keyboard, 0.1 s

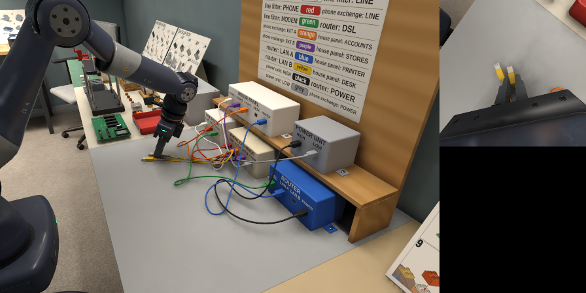R -188 463 821, -38 93 3, 11 1 99, 13. Base. Camera 486, 0 48 88, 100 -1 0

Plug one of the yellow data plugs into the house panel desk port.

> d3 r12 s1 i1 e4 x13
